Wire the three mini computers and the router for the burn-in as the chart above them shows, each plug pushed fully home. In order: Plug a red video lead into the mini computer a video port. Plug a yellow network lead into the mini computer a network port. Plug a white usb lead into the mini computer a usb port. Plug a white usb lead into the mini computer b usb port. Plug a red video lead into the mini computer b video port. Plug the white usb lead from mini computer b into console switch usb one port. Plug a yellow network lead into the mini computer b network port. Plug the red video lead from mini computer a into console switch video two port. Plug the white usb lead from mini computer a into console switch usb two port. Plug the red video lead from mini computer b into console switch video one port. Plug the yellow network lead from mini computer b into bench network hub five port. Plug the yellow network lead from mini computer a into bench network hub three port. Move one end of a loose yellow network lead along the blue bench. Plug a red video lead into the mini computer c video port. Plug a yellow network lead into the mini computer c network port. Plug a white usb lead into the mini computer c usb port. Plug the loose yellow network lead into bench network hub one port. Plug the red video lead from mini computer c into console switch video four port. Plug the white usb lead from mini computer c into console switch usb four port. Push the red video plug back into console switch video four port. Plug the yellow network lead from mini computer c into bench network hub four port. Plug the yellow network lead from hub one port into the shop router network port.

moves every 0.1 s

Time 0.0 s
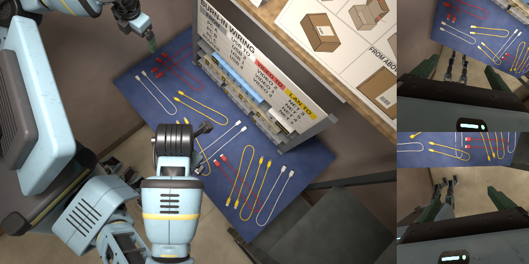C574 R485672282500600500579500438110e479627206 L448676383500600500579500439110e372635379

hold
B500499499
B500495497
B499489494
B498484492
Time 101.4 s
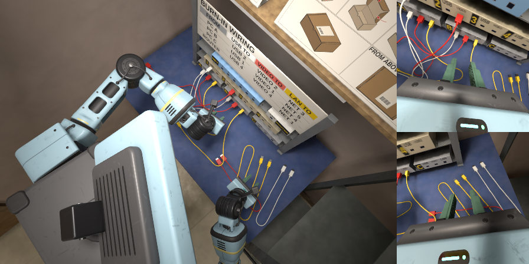C574 R554756276558564550565500424033e522750177 L518752346537578551580500440029e439687361

L449513536497471502500e475507513
L447514535497472501500e472508513
L447513534497472501500e470507512
L447513534497473501500e469507511
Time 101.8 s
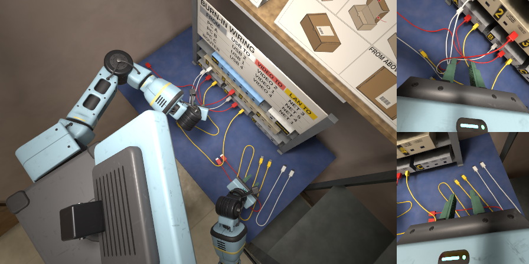C574 R554756276558564550565500424033e522750177 L495758361513581558598500478029e427690367

L448514534497473501500e468507510
L448515534498473501500e467507508
L449514533498474500500e466506507
L449515532497474500500e465505506
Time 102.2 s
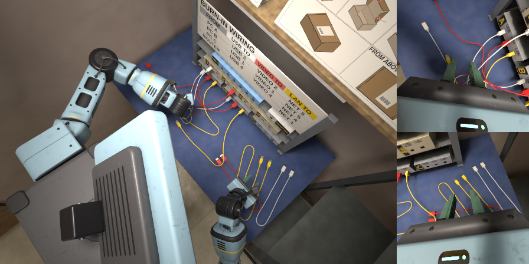C574 R554756276558564550565500424033e522750177 L473764375491583555599500517029e412692371

L449516531497474500500e465505504
L450516532498474499500e466503502
L450518531498475499500e467503501
L450520530497475499500e469504500
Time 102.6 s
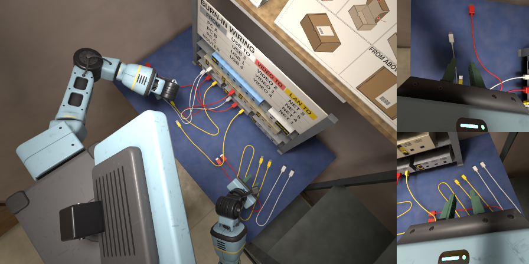C574 R554756276558564550565500424033e522750176 L451771388472585545585500553029e397694372

L452521529498475498500e472504499
L455523528498476498500
L466523521499484499500
L479520514
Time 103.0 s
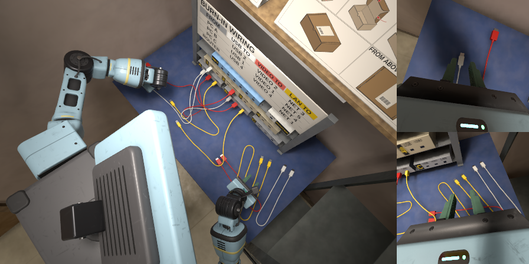C574 R554756276558564550565500424033e522750177 L435781399462587533566500575029e388697371

L491512506500499500500
L497504502
hold
hold
L498510501
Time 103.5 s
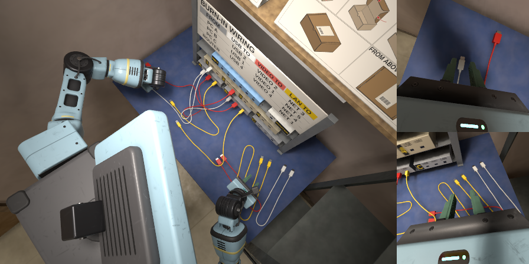C574 R554756276558564550565500424033e522750177 L433783400462587533566500575029e387698371

L497519501500499500500
L497520501
L499516501
L500510500
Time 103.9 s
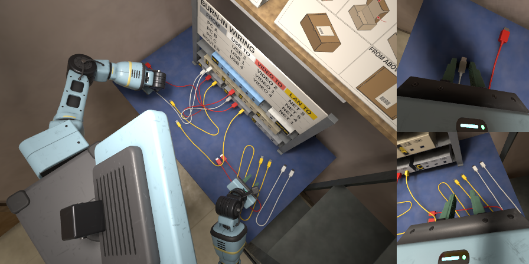C574 R554756276558564550565500424033e522750177 L432791400462587533566500576029e389701370

L500505500500500500470
L500505499
L501505500
hold
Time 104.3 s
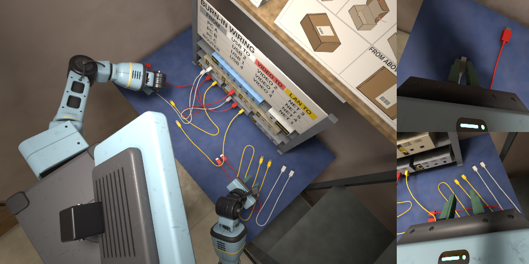C574 R554756276558564550565500424033e522750177 L432791400461586533565501576014e389702370

L502503501500501499500
L506492500500504499500
L514479497500508499500e498488503
L527467493500517500500e501483504
